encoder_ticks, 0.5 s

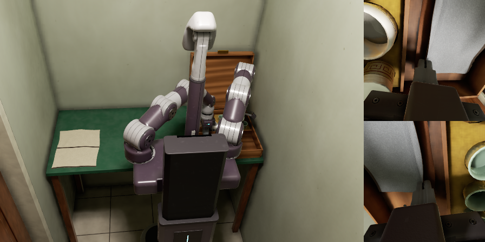R joints 24 48 25 88 -10 30 -105, 384 -352 40, -20 0 -98, 98 0 -20, 2. L joints -45 73 3 61 11 52 -53, 386 -181 41, -21 0 -98, -98 0 21, 2. Torso joints 734. Base. Camera -942 195 1350, 74 -13 -66, -12 -99 6
2317,2598,2328,3052,1937,2384,857,2,1538,2879,2087,2742,2170,2634,1449,2,734,0,0,2048

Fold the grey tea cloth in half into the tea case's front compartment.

2317,2604,2324,3046,1938,2395,856,16,1538,2880,2087,2741,2169,2635,1450,16,734,0,0,2048
